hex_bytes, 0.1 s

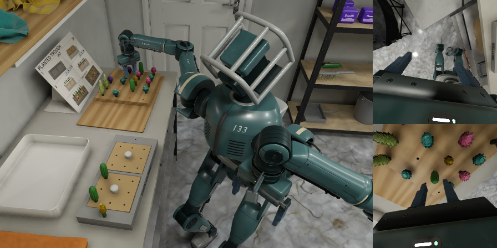R -283 816 1330, 0 100 0, 72 0 69, 40. L 182 608 397, 0 100 0, -70 0 71, 110. Base. Camera 960, 1 66 75, 100 -2 0

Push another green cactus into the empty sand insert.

800802820800800800A29800800800800800800000800800800
